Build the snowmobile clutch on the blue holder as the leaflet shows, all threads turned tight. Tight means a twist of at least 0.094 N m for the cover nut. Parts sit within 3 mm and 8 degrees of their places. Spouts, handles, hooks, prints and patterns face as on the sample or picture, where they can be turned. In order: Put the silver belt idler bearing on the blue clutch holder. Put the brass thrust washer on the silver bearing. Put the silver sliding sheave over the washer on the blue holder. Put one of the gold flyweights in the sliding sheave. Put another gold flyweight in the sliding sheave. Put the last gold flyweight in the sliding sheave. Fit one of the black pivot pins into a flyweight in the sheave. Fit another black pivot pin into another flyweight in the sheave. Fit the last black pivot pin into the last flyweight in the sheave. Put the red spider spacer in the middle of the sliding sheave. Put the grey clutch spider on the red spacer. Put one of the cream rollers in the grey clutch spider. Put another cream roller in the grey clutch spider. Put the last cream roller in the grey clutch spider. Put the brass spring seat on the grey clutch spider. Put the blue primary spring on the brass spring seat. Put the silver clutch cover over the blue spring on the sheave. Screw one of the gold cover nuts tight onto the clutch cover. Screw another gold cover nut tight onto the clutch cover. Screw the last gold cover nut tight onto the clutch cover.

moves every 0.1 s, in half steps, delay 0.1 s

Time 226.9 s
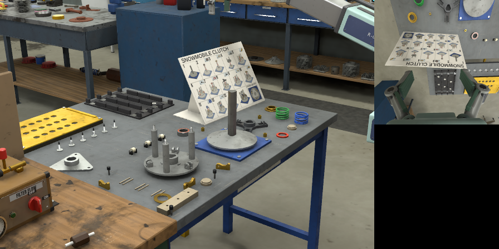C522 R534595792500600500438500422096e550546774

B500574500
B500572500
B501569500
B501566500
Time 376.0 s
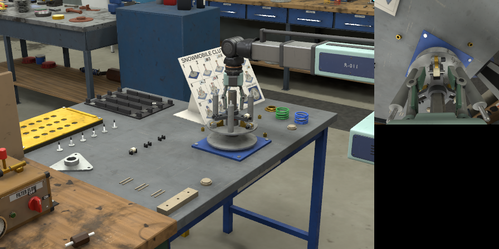C522 R545671719500600499599500486049e563613703

R500498500
R500480500
R500456500
R500418500
R499390498500502500500
R493376498500504500500
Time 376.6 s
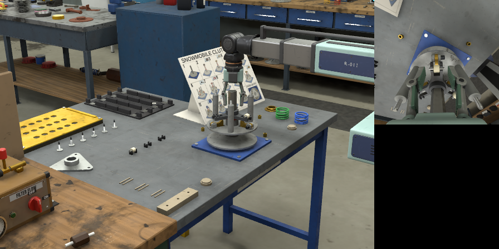C522 R545666719500600499599500486049e563608703

R486382495500510500500
R473412491500516500500
R459446486500526500500
R436482479500540500500
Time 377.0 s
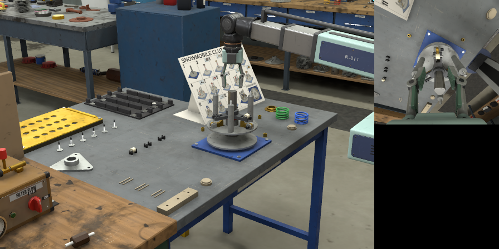C522 R544647719500600500598500482049e562593702

R412506472500556500500
R387528461500572500500
R366544454500584500500
R352558450500594500500
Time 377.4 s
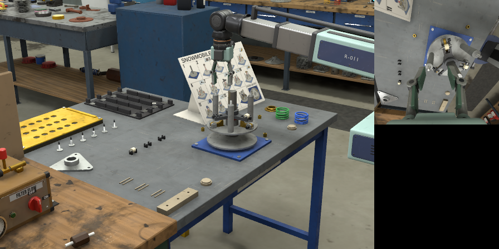C522 R532646715500600500590500457049e551592699

R347566449500598500500
R344572449500600500500
R344576449500598500500
R347580449500598500500
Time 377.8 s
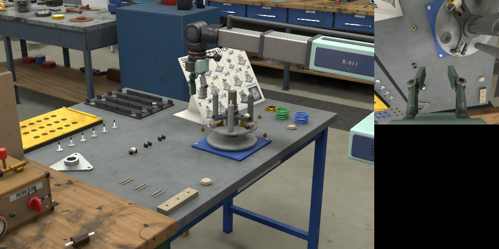C522 R509656707501600500558500418049e529600694

R348582448500598500500
R350584449501598502500
R350586449500596503500
R354586451500594503500
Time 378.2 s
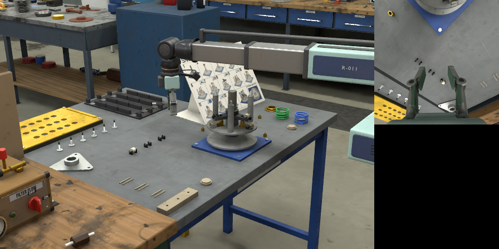C522 R485668699501600500509500400049e507611688

R359584452498590501500
R374574458500582500500
R391566463500570500500
R418550472501554502500
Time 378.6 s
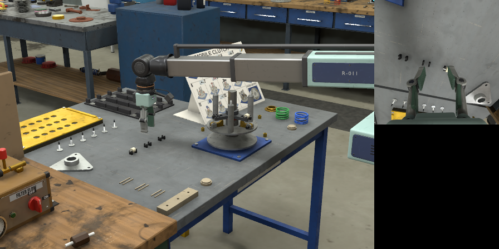C522 R463681692500600500461500408049e485623682

R441536480501538502500
R466522489501524502500
hold
hold
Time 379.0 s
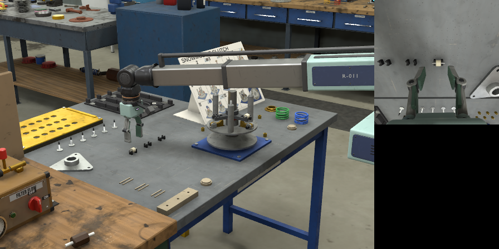C522 R451688688500600500439500421049e474629679

hold
hold
R500516500
R502534499
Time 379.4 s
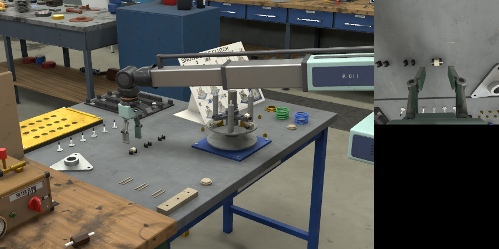C522 R451689688500600500437500422049e474629679

R502552499
R500556500
R500548500
R500538500
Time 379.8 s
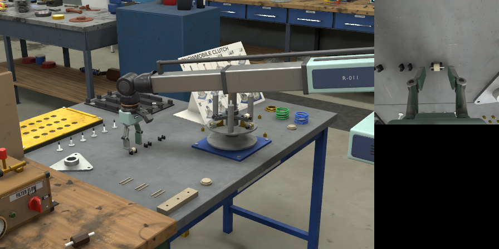C522 R451696688500600500437500422049e474635679

R500522500
hold
hold
hold
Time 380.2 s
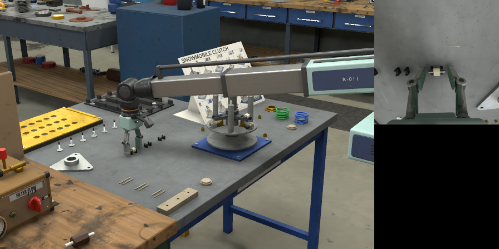C522 R451700688500600500437500422049e474639679

hold
R500500500497498500473
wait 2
R500500500500500500500
hold
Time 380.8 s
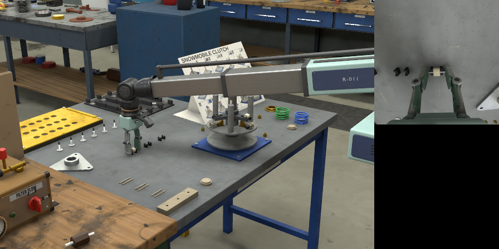C522 R451700688500600499438499421035e474639679

hold
hold
hold
R500482500
R503464500500504500500
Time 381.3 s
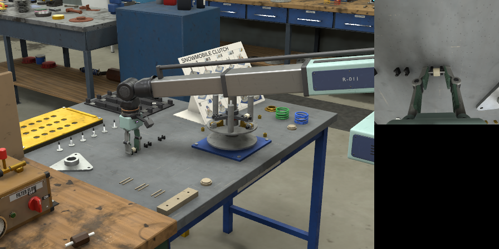C522 R451700688500600500438500422034e474639679

R516444501500514500500
R534436504500526500500
R559440508500544500500
R584446511500562500500
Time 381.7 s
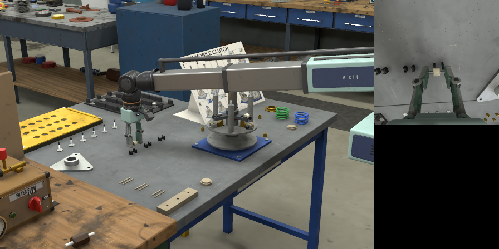C522 R453692688500600500432500427034e476633679

R608448515500584500500
R626446516500598500500
R640444518500608500500
R647444517499614498500
